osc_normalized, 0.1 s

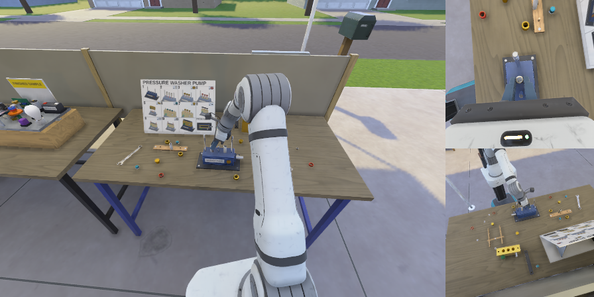R 671 61 113, 11 41 -91, 97 -26 0, 17. Base. Camera 5 135 703, 73 -13 -67, -18 -98 0

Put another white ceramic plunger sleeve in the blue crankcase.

[0.000, 0.000, 0.000, 0.000, 0.000, 0.000, 0.47, 0.000, 0.000, 0.000]
